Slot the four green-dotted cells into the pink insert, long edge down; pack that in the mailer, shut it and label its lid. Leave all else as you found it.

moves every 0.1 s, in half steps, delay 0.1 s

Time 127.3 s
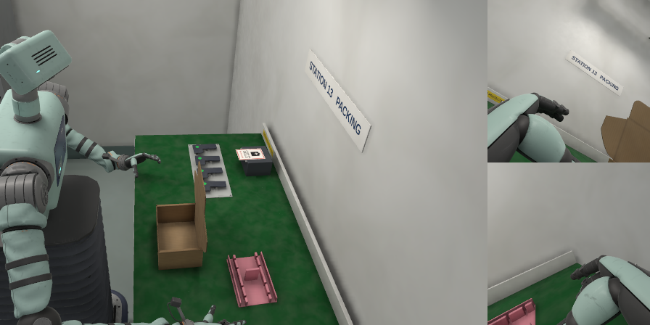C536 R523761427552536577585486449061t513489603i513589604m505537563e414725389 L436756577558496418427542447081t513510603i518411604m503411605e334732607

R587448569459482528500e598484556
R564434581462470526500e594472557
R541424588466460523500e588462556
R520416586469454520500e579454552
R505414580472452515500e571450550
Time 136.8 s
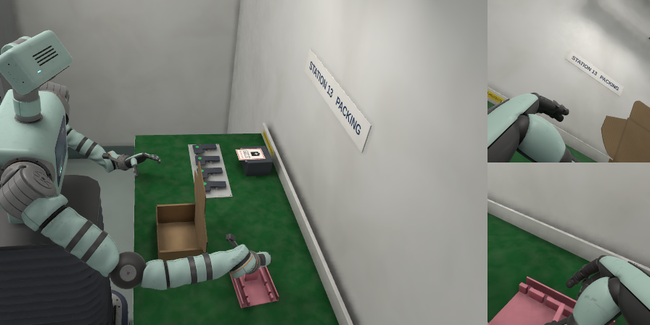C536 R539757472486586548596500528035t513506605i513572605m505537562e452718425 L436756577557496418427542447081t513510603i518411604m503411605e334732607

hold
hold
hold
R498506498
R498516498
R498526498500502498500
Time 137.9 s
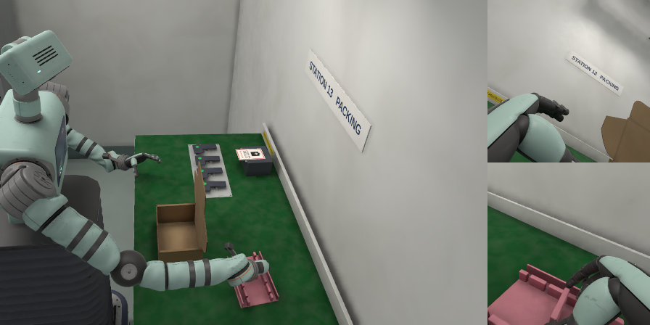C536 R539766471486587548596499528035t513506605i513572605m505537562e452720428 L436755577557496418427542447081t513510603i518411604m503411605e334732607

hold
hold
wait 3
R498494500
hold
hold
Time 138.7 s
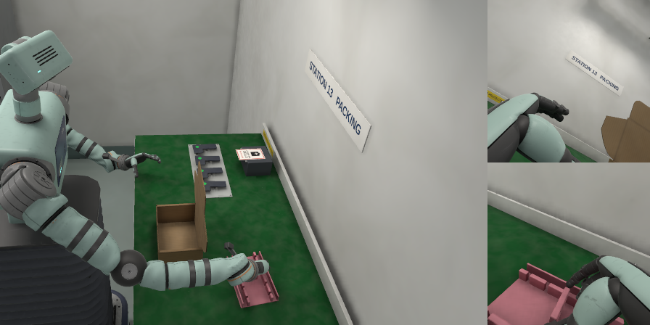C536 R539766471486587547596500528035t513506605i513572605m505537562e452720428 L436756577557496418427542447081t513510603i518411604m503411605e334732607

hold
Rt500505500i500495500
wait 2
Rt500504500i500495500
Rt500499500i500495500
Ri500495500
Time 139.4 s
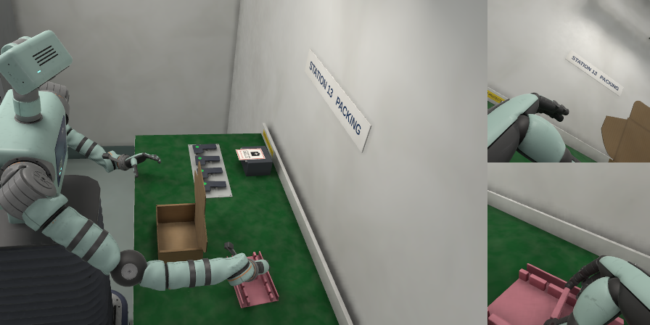C536 R539766471486587547596500528029t513510605i513567605m505537562e452720428 L436755577557496418427542447081t513510603i518411604m503411605e334732607

Rt500502500i500498500
Rt500509499i500492499m500500499
Rt501516498i501486497m500500497
Rt501517497i502484496
Rt501518497i502482496m500500497
Rm500500497
hold
Rm500500497
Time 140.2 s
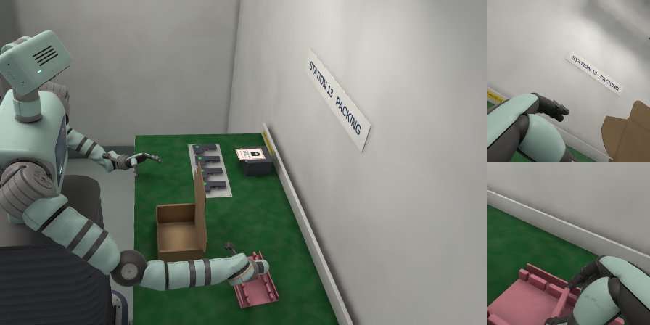C536 R539766471486587547596500528025t513512604i513563605m505537558e452720428 L436755577557496418427542447081t513510603i518411604m503411605e334732607

hold
R498490498
R498478498m500500498
R498456500
R498432500
R498414498m500501498
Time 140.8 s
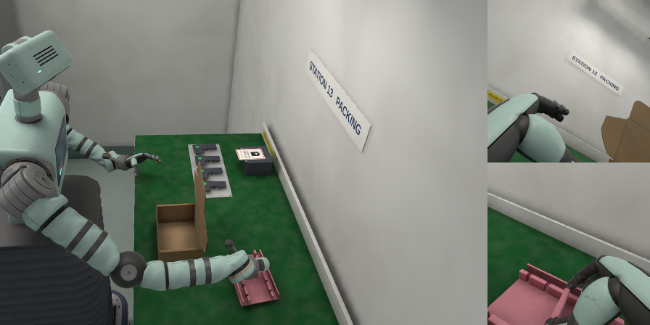C536 R539762471486587547596500528025t512512604i512563605m505537555e452719426 L437756577557496418427542447081t513510603i518411604m503411605e334732607

R498406498
R498406500
R498406500
R498408498
R498406500
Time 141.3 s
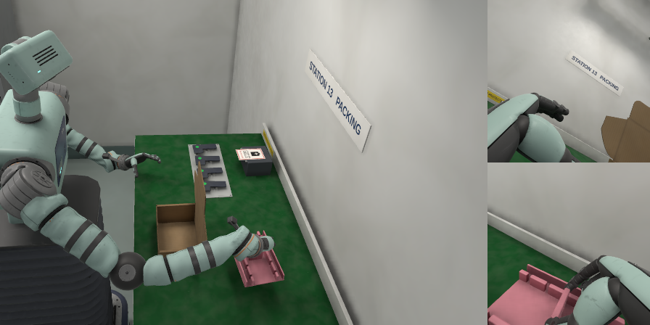C536 R539738471486587547596500528026t512512604i512563605m505538553e454712420 L436756577557496418427542447081t513510603i518411604m503411605e334732607

R498408500
R496412499
R496426499
R498448500
R498470500
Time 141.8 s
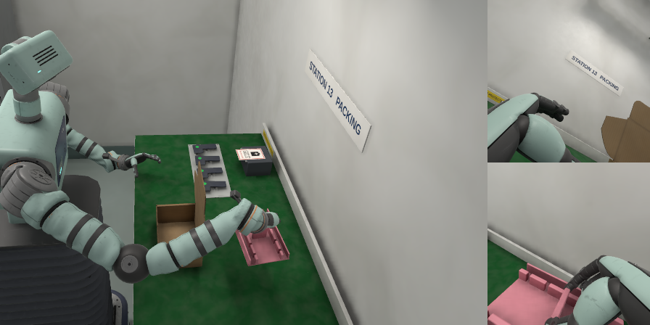C536 R539715471486587547596500528026t512512604i512563605m505538553e458701417 L436755577557496418427542447081t513510603i518411604m503411605e334732607

R498486498
hold
hold
hold
B500505500
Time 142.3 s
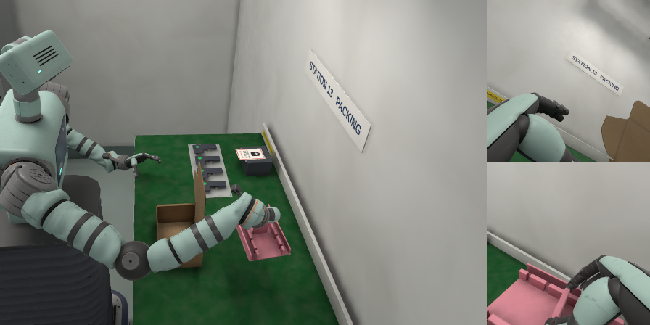C536 R539712471486587547596500528026t512512604i512563605m505538553e459699417 L437755577557496418427542447081t513510603i518411604m503411605e334732607

B500514500
B500524500
B500533500
B500541500
B500549500
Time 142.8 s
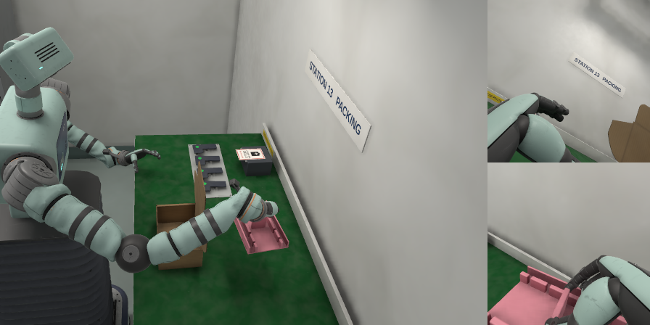C536 R537712480486587548596500528026t512512604i512563605m505538553e457699427 L435755586558496418427542447081t513510603i518411604m503411605e332732617

B499555500
B499560500
B500564500
B500566501
B500567501
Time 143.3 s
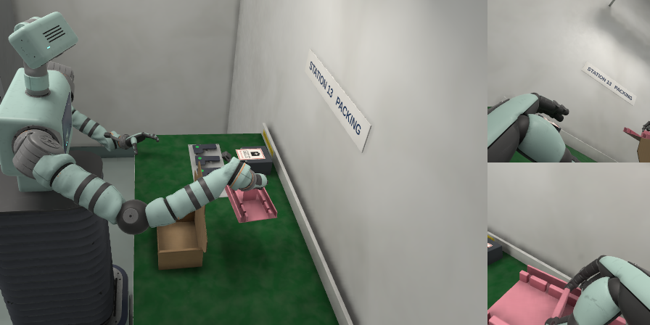C536 R531712511486587548596500528026t512512604i512563605m505538553e450699457 L428755617557496418427543447081t513510603i518411604m503411605e326732647

B500567500
B500565500
B500561500
B500556500
B499550500
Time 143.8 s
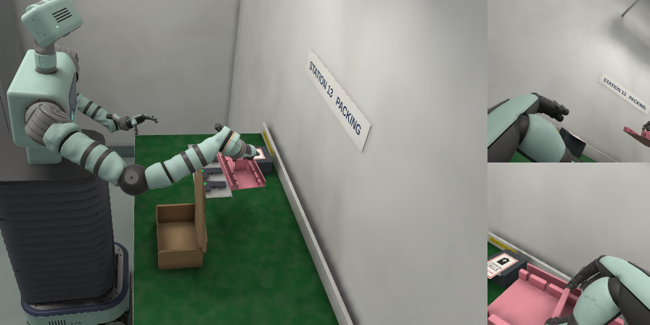C536 R524711547486587547596500528026t512512604i512563605m505538553e444699493 L421756653558496418427542446081t513510603i518411604m503411605e318732683

B499543500
B500535500
B500526500
B500517500
B500507500
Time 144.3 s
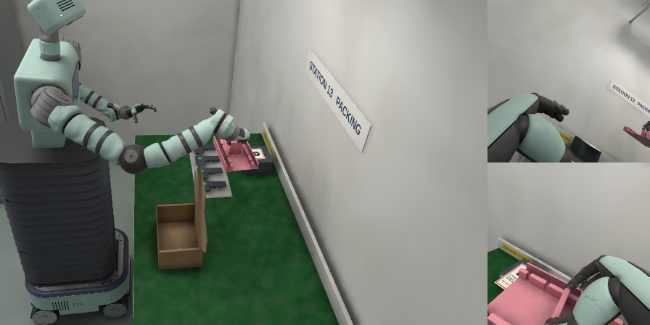C536 R519711569486587547596500528026t512512604i512563605m505538553e439699514 L417756675558496418427542446081t513510603i518411604m503411605e314732704

hold
hold
R488496502 B500500500
R475494517
R453494529500502500500
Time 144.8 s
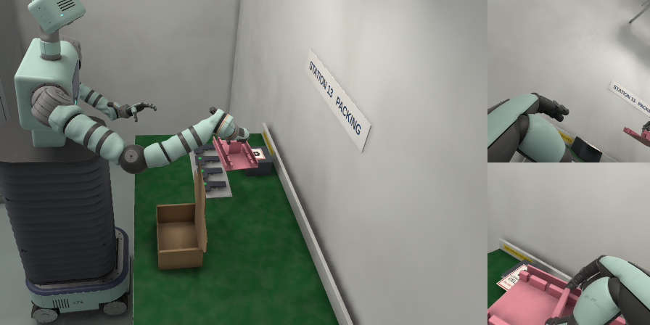C536 R518712570486587548596500528026t512512604i512563605m505538553e438700516 L416755675558496418427542447081t513510603i518411604m503411605e314732706

R434494537500504500500
R420496540
R414500541500502502500
R411506545500504502500
R413514547
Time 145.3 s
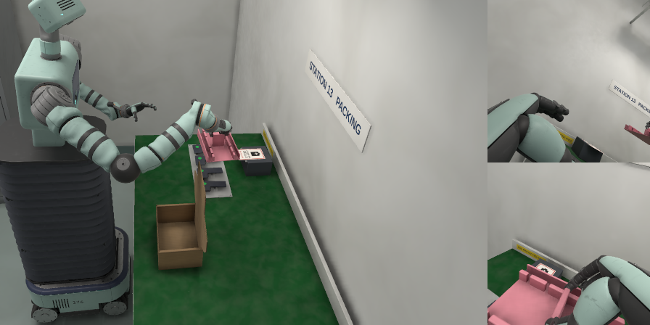C536 R501712580488587547597500526026t512512604i512563605m505538553e433704508 L416755676558496418427542446081t513510603i518411604m503411605e314732706

R415528547500502502500
R421542544500502502500e480540500
R428554538502502502500e475550507
R435564535502504502500
R441572532
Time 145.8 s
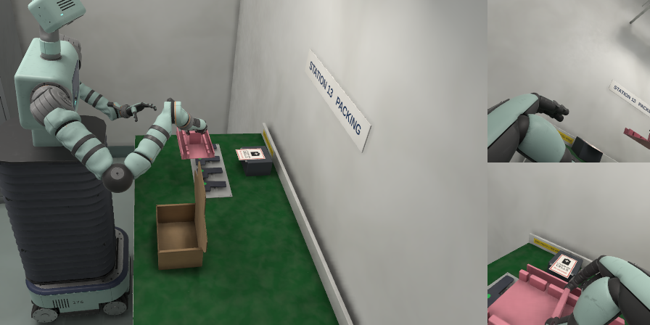C536 R479722593489587548597500522026t512512604i512563605m505538553e427714506 L416756676558496418427542446081t513510603i518411604m503411605e314732706

R446576529500502502500
R448578526
R448576526500502500500
R452574523500502500500
R457572522500502500500
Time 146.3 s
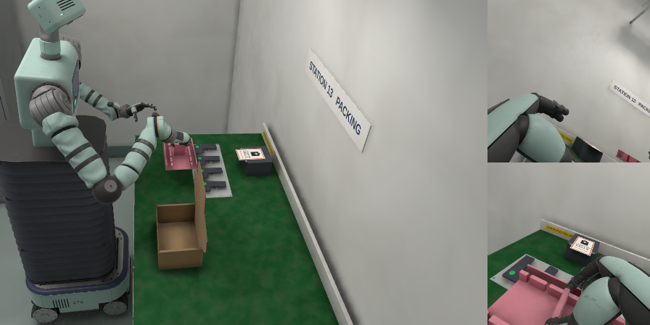C536 R464744601490587549598501520026t512512604i512563605m505538553e416729510 L416756676558496418427542446081t513510603i518411604m503411605e314732706

R467568517
R474560511
R483548507
R491534504
R496524499
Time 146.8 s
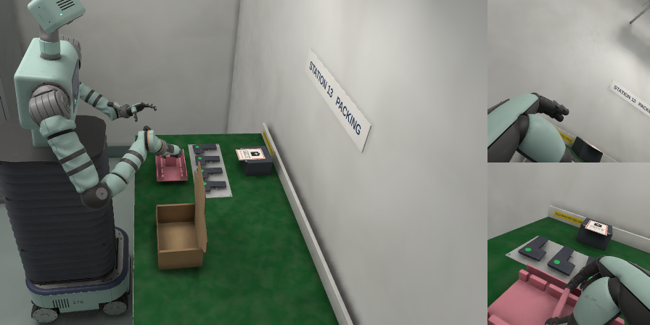C536 R456762606490587549598501519026t512512604i512563605m505538553e406738513 L416756676558496418427542446081t513510603i518411604m503411605e314732706

R498514498
R500504498
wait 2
R498498498t501514498i502487498
Rt500505500i500496500
Rt500499500i500501500
Rt500498500
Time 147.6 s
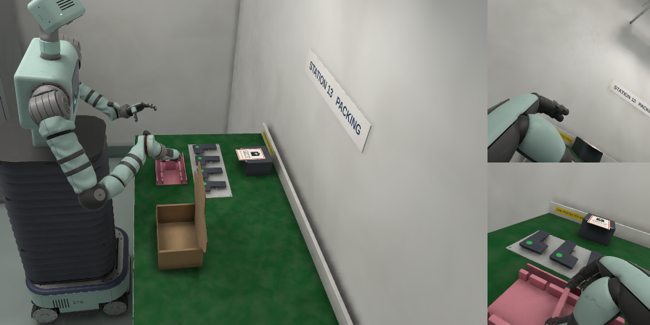C536 R456766606490587549598501519027t512511605i512564606m505538553e404739513 L416756676558496418427542446081t513510603i518411604m503411605e314732706

Rt500498500i500501500
Rt500498500i500502500
Rt500495500i500507500m500500501
Ri500507500m500499505
Rt500497500m500498506
Rt501500500m500499506
R500494500t500501500m500500505
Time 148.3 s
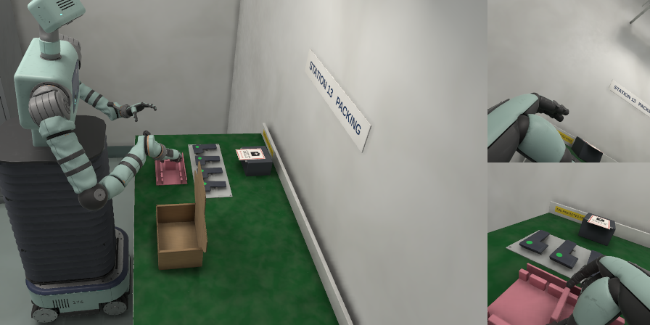C536 R456766606490587549598501519036t512505605i512572605m505536558e404739513 L416756676558496418427542446081t513510603i518411604m503411605e314732706

R500484500
R498470498m500500503
R499450496
R508438490496500501500
R535454471487502498500
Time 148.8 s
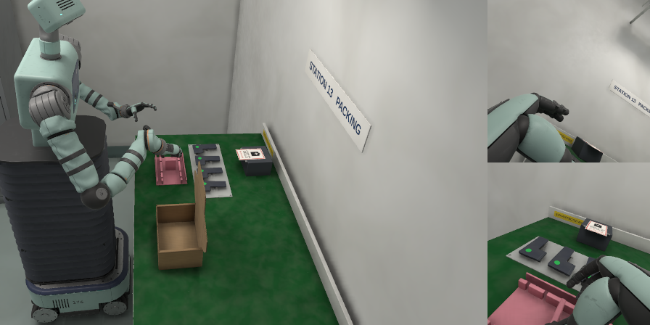C536 R456758605490587549598501519035t512506605i512572605m505536562e406738513 L416756676558496418427542446081t513510603i518411604m503411605e314732706

R560476450479504496500
R574490439475504497500
R579498436475504495500
R579502436473504495500
R577502436473504495500
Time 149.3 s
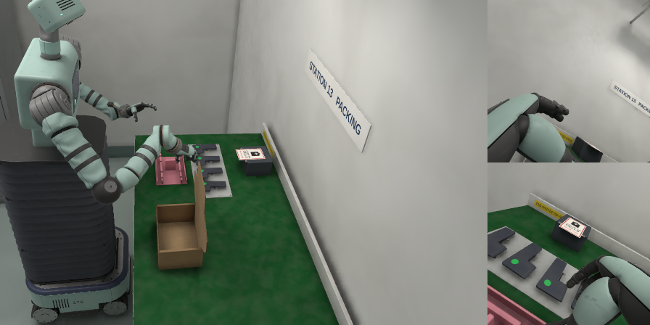C536 R475755591494595530599501516035t512506605i512572605m505536562e417728510 L416756676558496418427542446081t513510603i518411604m503411605e314732706

R574506439475504495500
R569514444477504494500
R548532462483504495500
R527548481489502496500
R511546492
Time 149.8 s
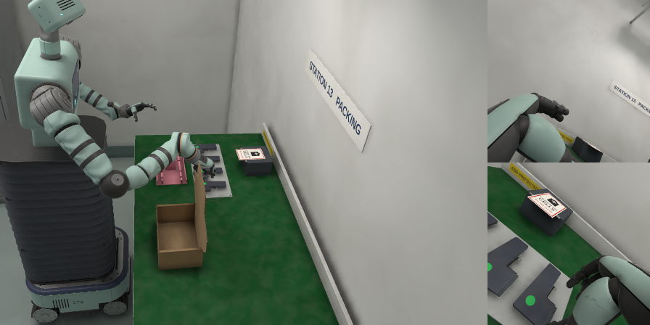C536 R492761576498599510599501512035t512506605i512572605m505536562e423722511 L416756676558496418427542446081t513510603i518411604m503411605e314732706

R502530498
R496514501
hold
R498498500
hold
hold
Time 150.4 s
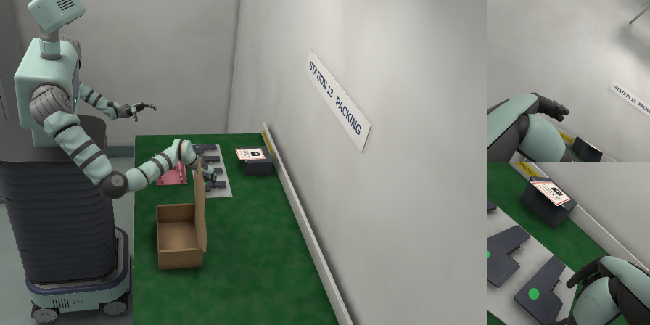C536 R493767576499600509599500512035t512506605i512572605m505536562e422725512 L416755676558496418427542446081t513510603i518411604m503411605e314732706

R500504498
R501512496
R503520495
R504526497
R500524498
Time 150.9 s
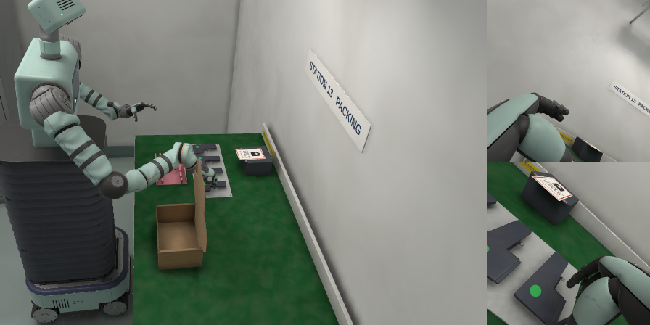C536 R494771576499600509599500512035t512506605i512572605m505536562e422725513 L416755676558496418427542446081t513510603i518411604m503411605e314732706

R498516500500500500500
hold
hold
hold
Rt500504500i500496500
hold
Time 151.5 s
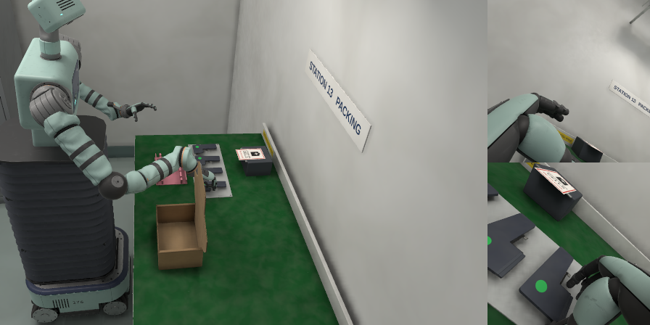C536 R494774576499600509599500512035t512506605i512572605m505536562e421727514 L416756676558496418427542446081t513510603i518411604m503411605e314732706

Rt500504500i500496500
Rt500504500i500495500
Rt500504500i500495500
Rt500504500i500495500
Rt500504500i500494500
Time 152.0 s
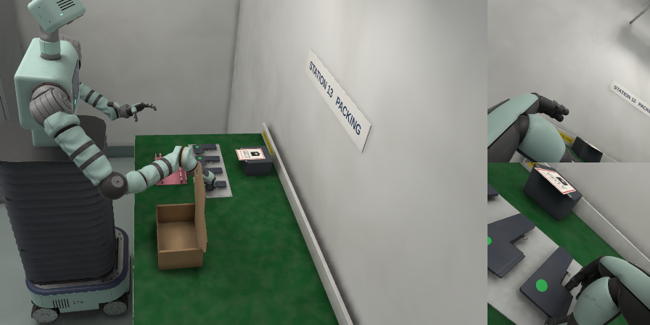C536 R494774576499600509599500512026t513512605i512565606m505536562e421727514 L416756676558496418427542446081t513510603i518411604m503411605e314732706

Rt500500499i500499500
Rt501504499i501495499m500500499
Rt500507499i501493499m500500497
hold
Rt500508500i500493499m500500497
Rm500500497
Ri501493499
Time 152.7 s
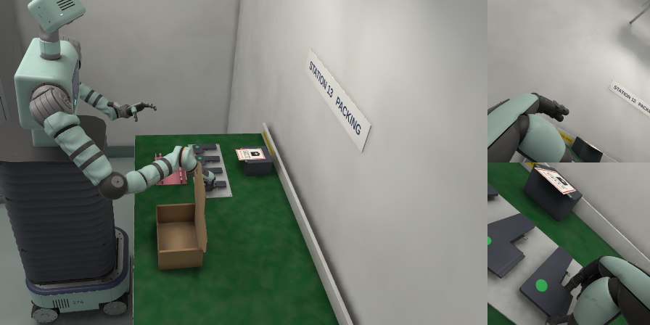C536 R494774576499600509599500512024t512513604i512563605m506536559e421727514 L416756676558496418427542446081t513510603i518411604m503411605e314732706

Rm500500497
R498492498
R498482498t501506499i501494499m500500498
R500468498m500501498
R500454498i500494499m500501499e512480490
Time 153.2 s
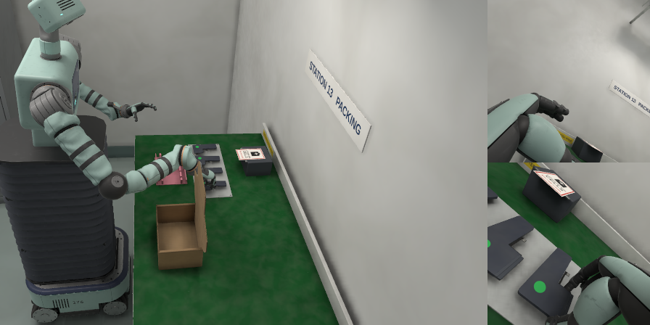C536 R494772576499600509599500512024t513513605i513563605m506537556e421726514 L416756676558496418427542446081t513510603i518411604m503411605e314732706

R498444498
R498440500t500505499m500500501
R500438500
R498434498
R498440498
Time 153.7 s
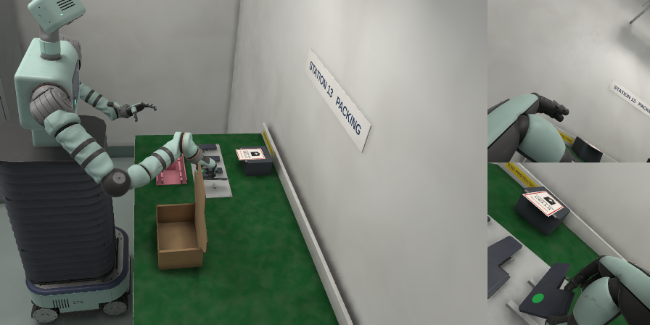C536 R494757576499600509599500512024t513513604i512563605m506537556e424721511 L416755676558496418427542446081t513510603i518411604m503411605e314732706

R498458498
R500476500
R500488500
hold
hold
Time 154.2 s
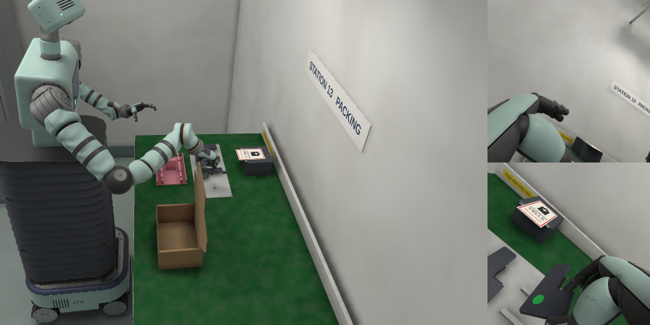C536 R494749576499600509599500512024t513513604i512563605m505537556e427717510 L416756676558496418427542446081t513510603i518411604m503411605e314732706

hold
hold
Ri501495500
R498498500
Ri501495499
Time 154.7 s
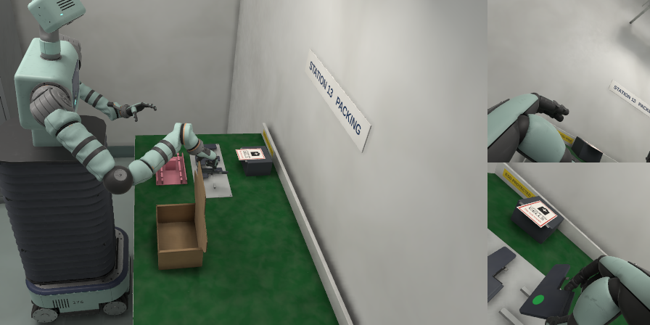C536 R494749576499600509599500512024t513513604i513563606m505537556e427717510 L416756676558496418427542446081t513510603i518411604m503411605e314732706

R498498498
hold
hold
R492496500504500501500
R484496501511500502500
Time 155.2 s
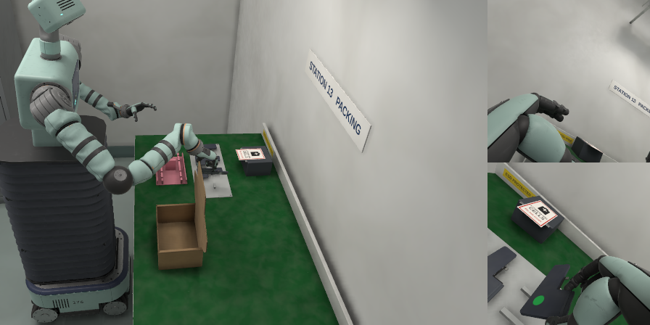C536 R494750576498600509599500512024t513513604i513563605m505537556e426717510 L416756676558496418427542446081t513510603i518411604m503411605e314732706

R472496503519500503500m500500501
R460498506525500503500t500504500
R451498509527500505500
R448496514525500505500i500496500
R447494520515498503500
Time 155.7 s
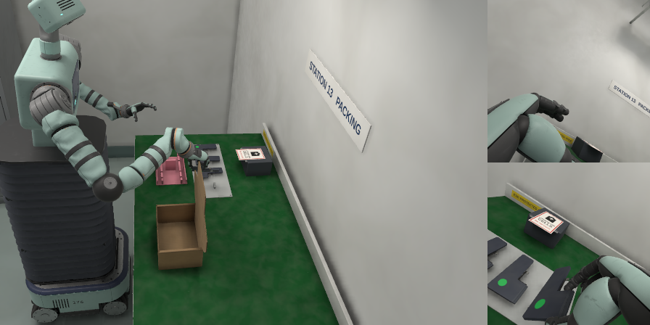C536 R484750578495596529599501512025t513513604i513563605m505537557e420721504 L416755676558496418427542446081t513510603i518411604m503411605e314732706

R446492525
R447490530494498499500
R446492535485498499500
R445496531479498498500
R447500522473496495500
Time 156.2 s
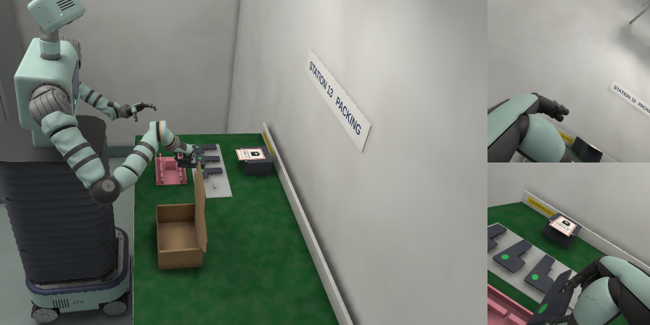C536 R470748586495597526599502514025t513513604i513563606m505537557e417724505 L416756676558496418427542446081t513510603i518411604m503411605e314732706

R450508514468496494500
R454514505466496494500
R457518500464496493500
R461518497464496493500
R463518497466496494500
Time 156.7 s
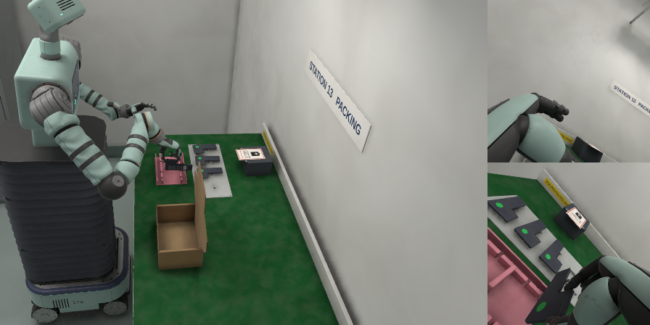C536 R457753588501600494599500517025t513513604i513563606m505537557e421726513 L416756676558496418427542446081t513510603i518411604m503411605e314732706

R467516498471496495500
R477510498479498496500
R485506497487498498500
R491502498494500499500
hold
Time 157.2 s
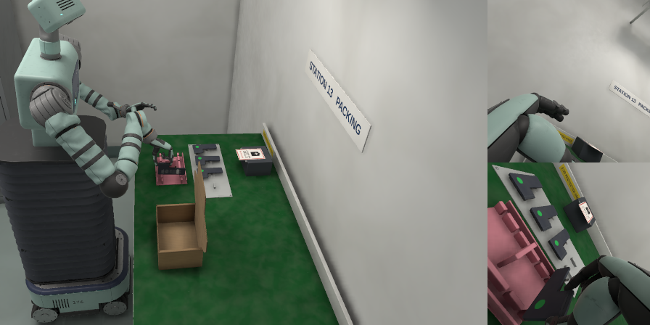C536 R451756587505597474598500520025t513513604i513563606m505537557e420731520 L416756676558496418427542446081t513510603i518411604m503411605e314732706

hold
hold
R499498496500500498500t501508499i501492498
R499504494501498496500t501509499i501491498m500500499
R499508494501498494500t501510499m500500498
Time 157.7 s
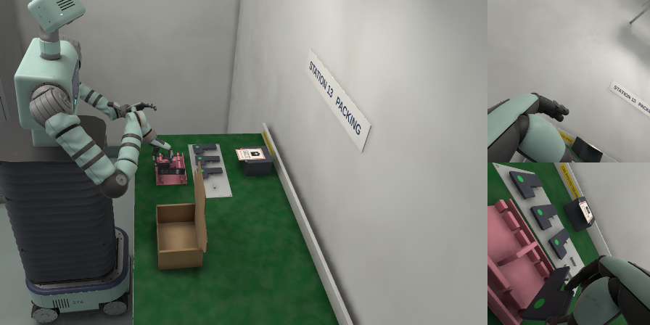C536 R451757586506596474598499519024t513513604i513562605m505537557e420732521 L416756676558496418427542446081t513510603i518411604m503411605e314732706

R499508494501498494500
R499506494501498494500m500500498
R497506496m500500498
R498508498497500496500
R498508500
